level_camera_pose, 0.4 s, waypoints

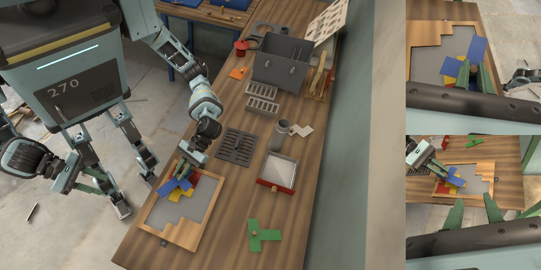R -313 726 345, 81 59 -9, -12 0 -99, 37. L -87 842 438, -53 61 -59, -74 0 67, 14. Base. Camera 940, 0 80 59, 100 0 0
R422681336581559491488500401037 L478711359447561441426500567014 B500500500

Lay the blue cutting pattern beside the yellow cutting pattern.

R422681336580559491488500401037 L478710360447561441426500567000 B504491492
